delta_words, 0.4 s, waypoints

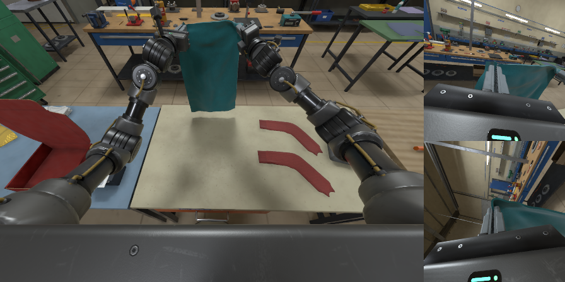R 108 213 681, -34 -13 93, 34 91 25, 3. L -113 212 679, 26 -4 96, 97 2 -26, 4. Base. Head 0 55. Camera 1563, 0 82 57, 100 0 0

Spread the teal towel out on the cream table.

R up 4 away 2 tipaway 1 open 1 L up 3 away 2 tipaway 0 close 1 B500500500
